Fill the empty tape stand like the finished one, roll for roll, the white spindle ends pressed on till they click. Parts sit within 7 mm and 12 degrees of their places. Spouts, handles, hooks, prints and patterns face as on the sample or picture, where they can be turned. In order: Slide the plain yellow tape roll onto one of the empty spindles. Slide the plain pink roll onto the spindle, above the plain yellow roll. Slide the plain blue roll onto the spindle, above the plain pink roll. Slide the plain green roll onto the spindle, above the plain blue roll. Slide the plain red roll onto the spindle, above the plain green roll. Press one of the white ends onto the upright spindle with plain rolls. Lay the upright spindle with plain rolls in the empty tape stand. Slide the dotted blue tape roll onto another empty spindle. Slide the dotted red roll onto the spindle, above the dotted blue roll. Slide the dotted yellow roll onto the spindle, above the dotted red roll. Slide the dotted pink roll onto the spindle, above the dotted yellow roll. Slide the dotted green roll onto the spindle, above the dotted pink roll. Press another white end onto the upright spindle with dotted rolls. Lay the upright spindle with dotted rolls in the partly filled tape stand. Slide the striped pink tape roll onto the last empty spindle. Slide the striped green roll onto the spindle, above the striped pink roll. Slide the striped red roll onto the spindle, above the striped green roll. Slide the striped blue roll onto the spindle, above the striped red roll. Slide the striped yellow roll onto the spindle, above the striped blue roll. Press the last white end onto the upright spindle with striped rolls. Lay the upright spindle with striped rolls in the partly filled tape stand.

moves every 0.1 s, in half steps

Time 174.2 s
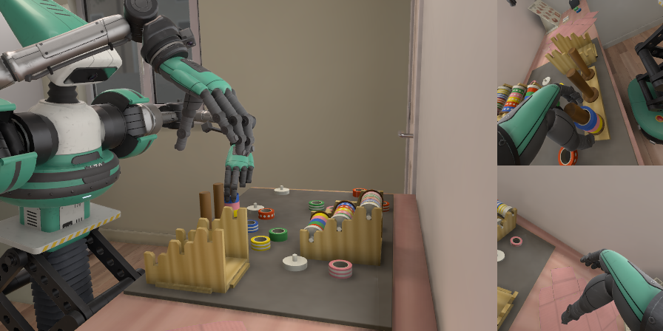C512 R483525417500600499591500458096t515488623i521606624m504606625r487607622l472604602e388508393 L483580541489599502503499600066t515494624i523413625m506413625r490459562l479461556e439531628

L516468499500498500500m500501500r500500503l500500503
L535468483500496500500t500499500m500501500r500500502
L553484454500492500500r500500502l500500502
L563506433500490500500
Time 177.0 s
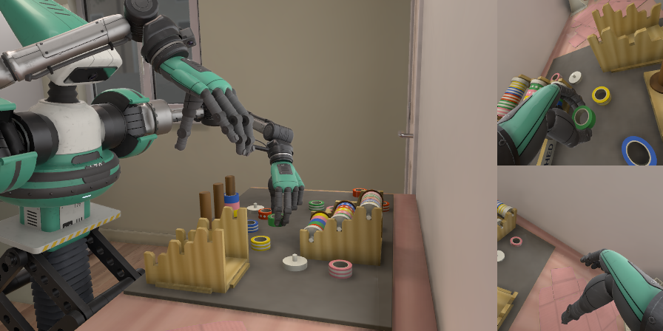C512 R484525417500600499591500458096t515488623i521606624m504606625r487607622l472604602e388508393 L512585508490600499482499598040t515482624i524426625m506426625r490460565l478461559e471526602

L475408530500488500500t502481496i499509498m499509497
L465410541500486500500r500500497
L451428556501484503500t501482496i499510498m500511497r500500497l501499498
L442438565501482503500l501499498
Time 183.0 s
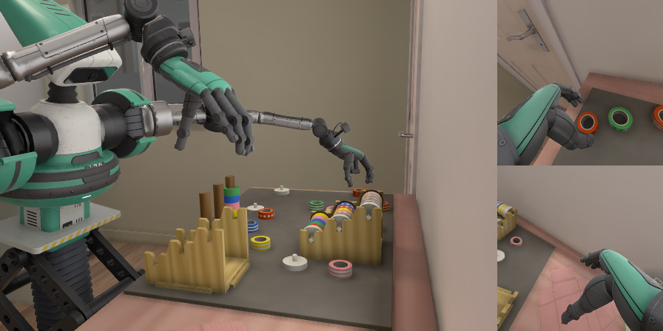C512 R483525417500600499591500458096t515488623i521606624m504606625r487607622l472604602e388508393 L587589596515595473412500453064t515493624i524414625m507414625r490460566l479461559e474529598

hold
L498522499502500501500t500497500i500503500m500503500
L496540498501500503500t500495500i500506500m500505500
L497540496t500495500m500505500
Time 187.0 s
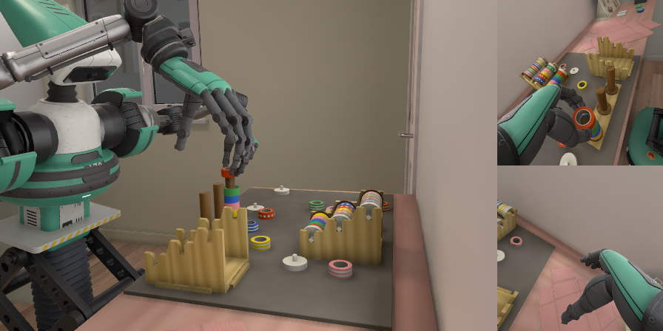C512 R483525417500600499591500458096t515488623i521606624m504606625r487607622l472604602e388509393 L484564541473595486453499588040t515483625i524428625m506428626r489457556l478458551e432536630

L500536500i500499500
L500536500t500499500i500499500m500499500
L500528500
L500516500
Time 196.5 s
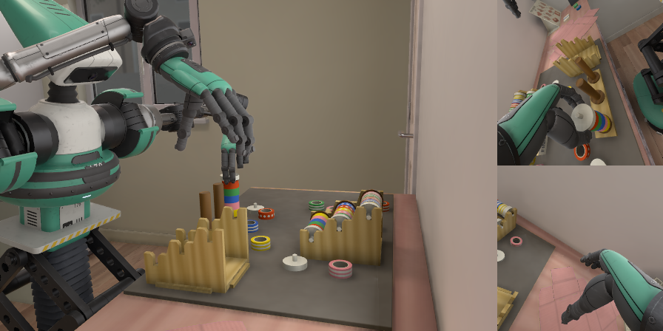C512 R484525417500600499591500458096t515488623i521606624m504606625r487607622l472604602e388509393 L483568541500600505503495600047t513486624i524423625m506424623r490457556l478458551e438533629

L500496500t500502500i500498500m500498500
L502498501498498508500t500506500i500494500m500494501r500501501l500501501
L504504500496496518500t501508500i500492500m500490501r501503503
L506512501496492527500t501506500m500492501r500502506l501502505
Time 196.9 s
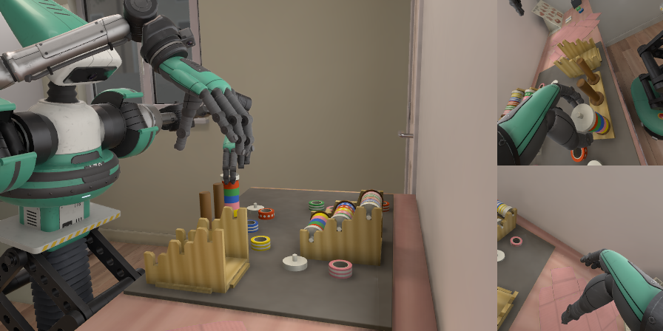C512 R483525417500600499591500458096t515488623i521606624m504606625r487607622l472604602e388509393 L484568541492600503501497600061t514492624i524416625m506416624r490460558l478459552e439533628

L508514502495490533500t501502500m500496501l501501504
L507516503493490537500t501500500r500500503
L507516503493490537500r500500502l500500502
L508516502493490537500r500500502
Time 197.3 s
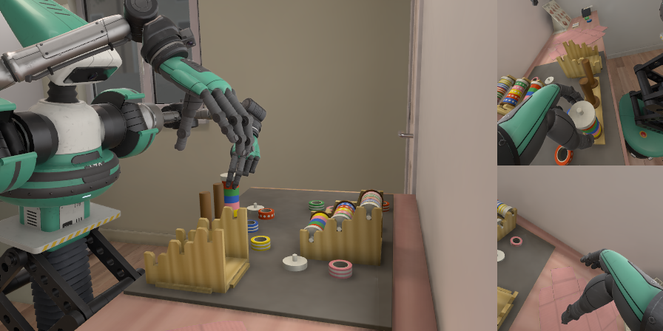C512 R483525417500600499591500458096t515488623i521606624m504606625r487607622l472604602e388509393 L484571542466594498494500600064t515493624i524414625m506414625r490460563l478461556e442531627

L506518501493490537500r500500502l500500502
L506518501493490537500r500500502
L505518503493490537500r500500502l501500502
L507518503493490537500r500500502
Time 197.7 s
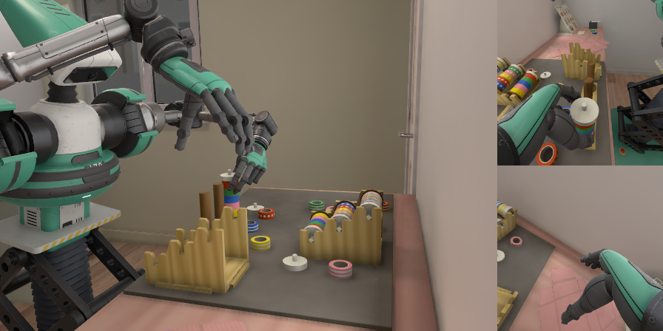C512 R483525417500600499591500458096t515488623i521606624m504606625r487607622l472604602e388509393 L484574542446583491487502599064t515493624i524414625m506414625r490460565l478461558e447530624

L507518503493488537500
L506518501493488537500l500500501
L505520503493490537500
L505520503493490537500
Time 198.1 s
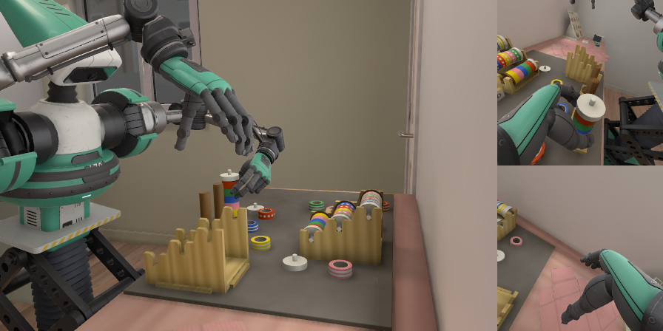C512 R483525417500600499591500458096t515488623i521606624m504606625r487607622l472604602e388509393 L485578542425563481478502598064t515493624i524414625m506414625r490460566l478461559e451530622

L505520503494490535500
L504520502494490535500
L503518504494490535500
L503516504495492529500
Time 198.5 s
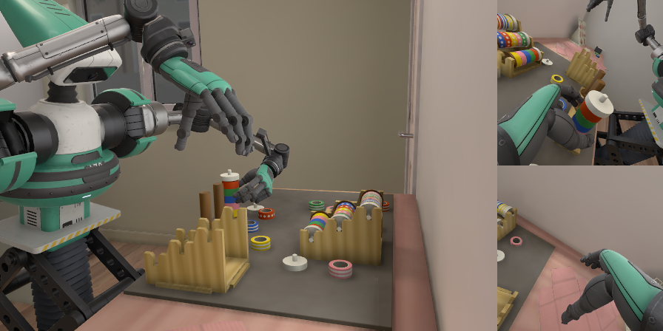C512 R483525417500600499591500458096t515488623i521606624m504606625r487607622l472604602e388509393 L486581542413541473471500596064t515493624i524414625m506414625r490460566l478461560e455531619

L502512501497494521500e509518491
hold
L499502502500498504500
hold
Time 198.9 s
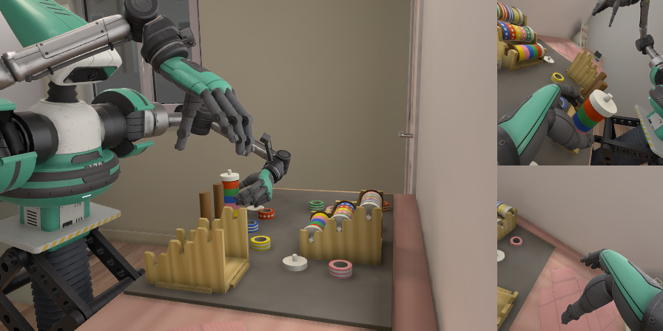C512 R483525417500600499591500458096t515488623i521606624m504606625r487607622l472604602e388509393 L486582542411535471469499595064t515493624i524414625m506414625r490460566l478461560e456534618

hold
L495502497t500497500i500503500m500503500
L491504496498502499500t500491500i500509500m500508500
Lt500488500i500513500m500512500
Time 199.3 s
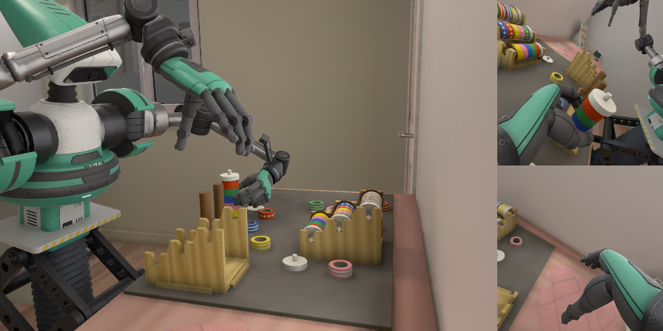C512 R483525417500600499591500458096t515488623i521606624m504606625r487607622l472604602e388509393 L485582542411535471469499595057t515490624i524418625m506417625r490460566l478461560e456534618

Lt500489500i500512500m500512500
Lt500490500i500511500m500512500
L499496502t501497500i499502500m500501500
L497474501t501484497i499506499m500504498r500500498l501500498
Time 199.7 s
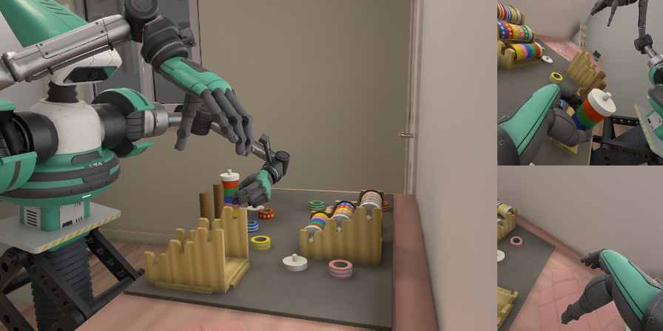C512 R484525417500600499591500458096t515488623i521606624m504606625r487607622l472604602e388509393 L484582542411535472469499595042t515483625i524426626m506427626r490460566l478461559e456534618

L498448499t503471493i498511497m499509496r500500497
L498422495503498499500t503470491i498515496m499513495r500500497l501500497
L495408491504498497500t504468490i498519495m499517494r500500497
L490402480507496495500r500500497l500500498
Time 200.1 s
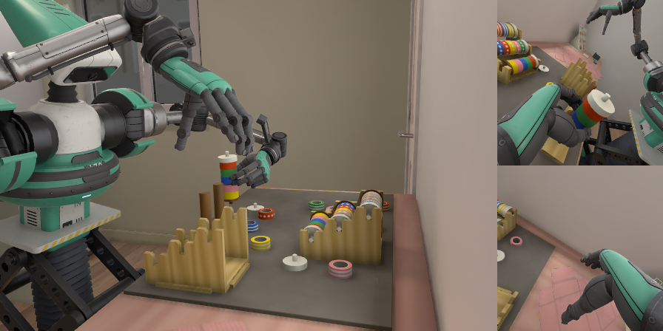C512 R483525417500600499591500458096t515488623i521606624m504606625r487607622l472604602e388509393 L484566540412537471468498595039t514480624i523426626m506427625r490460562l479461556e452532621

L484406468511494490500r500500497l500500498
L479412452519490485500r500500497l500500498
L473420440523488480500
L470434432526486479500t503469491r500499497l500499498
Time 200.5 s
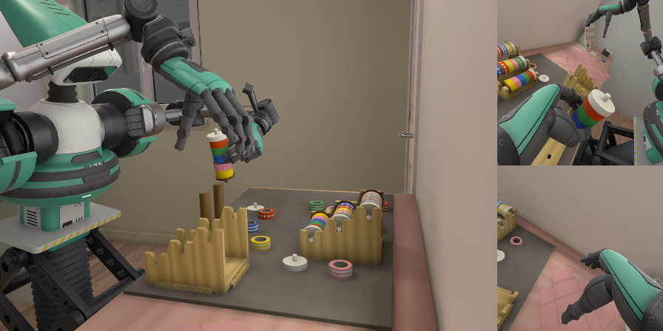C512 R483525417500600499591500458096t515488623i521606624m504606625r487607622l472604602e388509393 L480551532418549471462490592039t515480624i524426626m506427625r490460560l479460554e449529623

L468448429526486477500
L468460427526484477500
L468468427526484477500m500516495r500499499l500499498
L468476427528484478500
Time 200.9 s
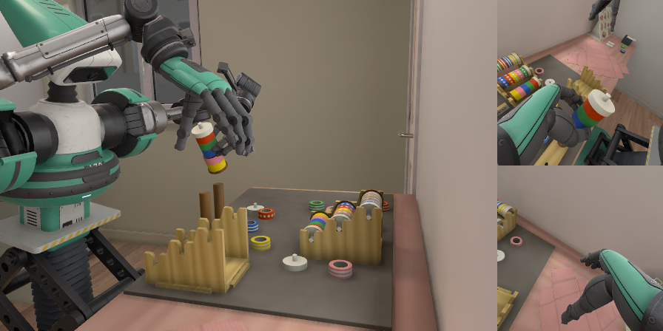C512 R483525417500600499591500458096t515488623i521606624m504606625r487607622l472604602e388509393 L474542515432569475449480583039t514480624i524426626m506427625r490459557l478459552e453526620

Re500502500 L467482426528486478500e549466457
L468486424527486475500r499499499e555458446
L468488424527484475500e556448434
L467490426528484478500e555440422
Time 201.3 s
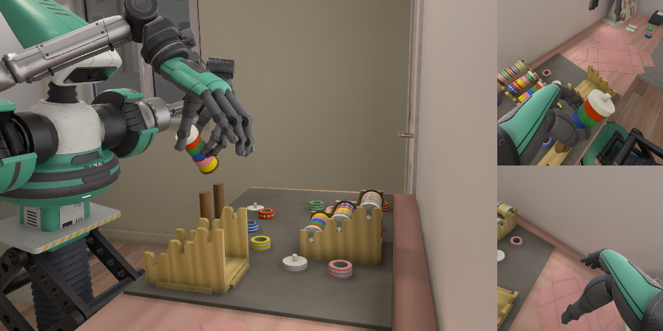C512 R483526417500600499591500458096t515488623i521606624m504606625r487607622l472604602e388509393 L468540500448584485436474573039t514480624i524426626m506427625r490458556l478459551e465518609

L467490426528484478500
L467490426527484475500
L467494426527486475500
L468500427527486475500
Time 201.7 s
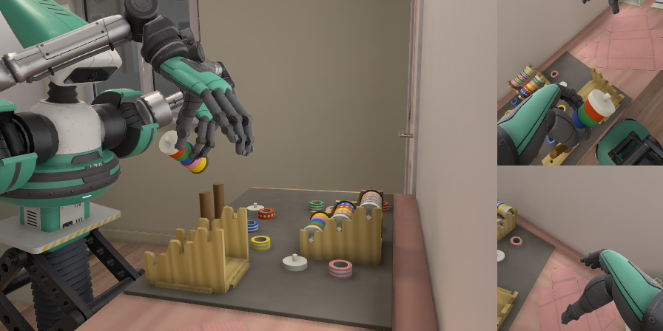C512 R483525417500600499591500458096t515488623i521606624m504606625r487607622l472604602e388509393 L462539485464593499425472560039t514480624i524426626m506427625r490458556l478459551e474503588

L469512430526484477500
L471526435526484477500e494438375
L473544440527486475500
L476566448527486475500
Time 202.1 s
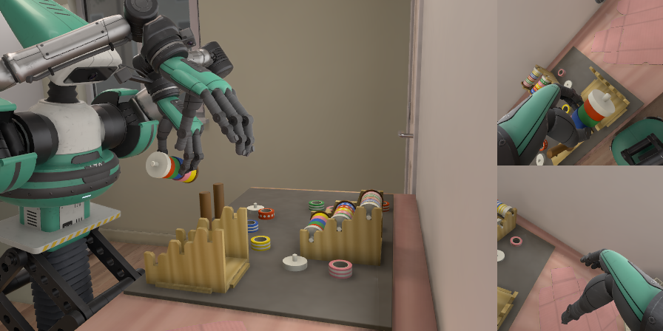C512 R483525417500600499591500458096t515488623i521606624m504606625r487607622l472604602e388509393 L457546473480597515414476546039t514480624i524426626m506427625r490458556l478459551e473491562

L480586455526486477500
L486602469523488480500e482502394
L492604480519490485500e485514411
L495588491512494488500e489518435
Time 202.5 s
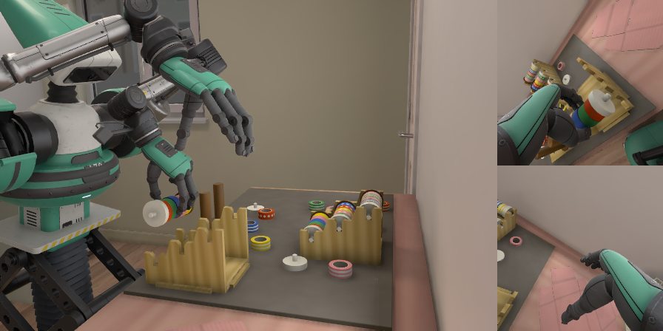C512 R483525417500600499591500458096t515488623i521606624m504606625r487607622l472604602e388509393 L455567467491595529408481535039t514480624i524426626m506427625r490458556l478459551e470491540

L497564496508496493500
L497532501
L499510502
hold
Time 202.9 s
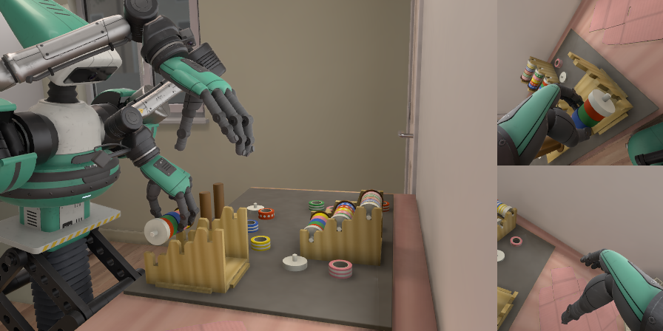C512 R484525417500600499591500458096t515488623i521606624m504606625r487607622l472604602e388509393 L455573467493595531407482533039t514480624i524426626m506427625r490458556l478459551e469493534

hold
hold
L499498502498498499500
L501502503497498501500
L501510503
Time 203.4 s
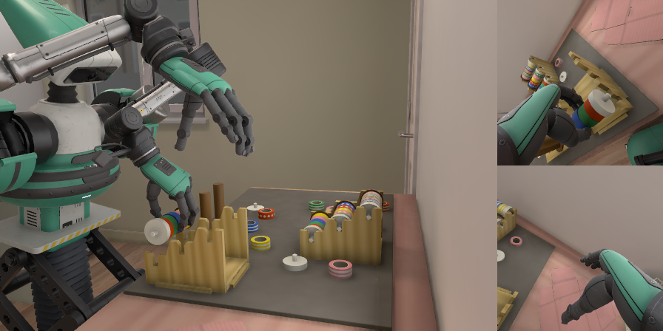C512 R483525417500600499591500458096t515488623i521606624m504606625r487607622l472604602e388509393 L455573468493595530407483533039t514480624i524426626m506427625r490458556l478459551e470493535

L501518503
L499516502503500499500
L499510502505500498500
L500510500508500497500
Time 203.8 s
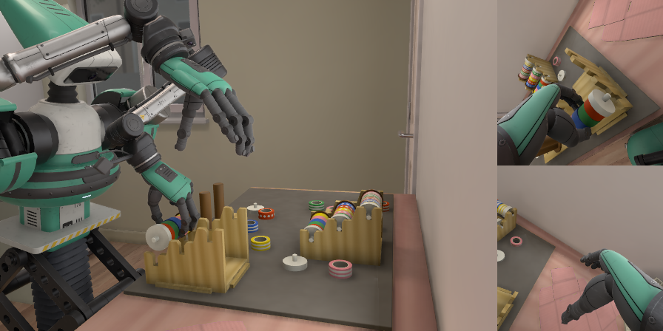C512 R484525417500600499591500458096t515488623i521606624m504606625r487607622l472604602e388509393 L455577468493595531407482532039t514480624i524426626m506427625r490458556l478459551e470495534

L498516499508500497500
L499524497508500497500
L500528496506500496500
L499532497
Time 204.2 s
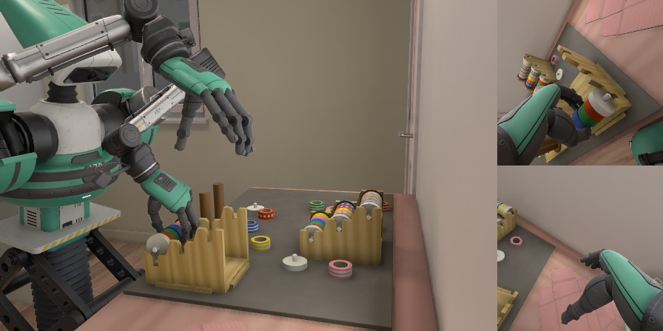C512 R483525417500600499591500458096t515488623i521606624m504606625r487607622l472604602e388509393 L455580468494593536407482532039t514480624i524426626m506427625r490458556l478459551e469497529

L498532499
L498526499
L501518498
L500510500
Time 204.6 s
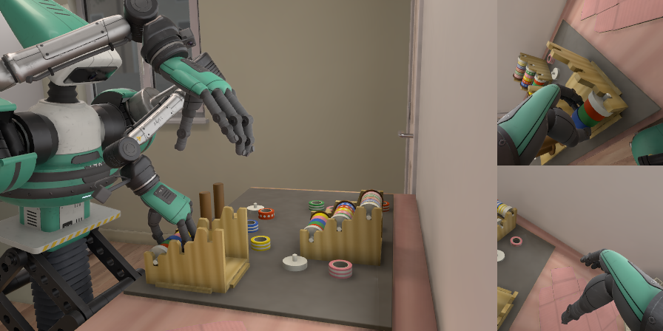C512 R483525417500600499591500458096t515488623i521606624m504606625r487607622l472604602e388509393 L455587467495593537407483531039t514480624i524426626m506427625r490458556l478459551e469500527

Le494494495
hold
hold
hold
